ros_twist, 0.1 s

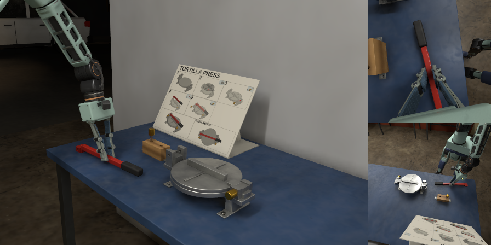R 460 148 881, 13 -23 -96, -87 -49 0, 17. Base. Camera 264 -947 1363, 38 87 -32, 92 -39 3

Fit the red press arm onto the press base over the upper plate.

twist: {linear: {x: 0.000, y: -0.002, z: 0.048}, angular: {x: 0.00, y: 0.00, z: 0.00}}
gripper: {position: 0.000}
cmd_vel: {linear: {x: 0.000, y: 0.000}, angular: {z: 0.00}}
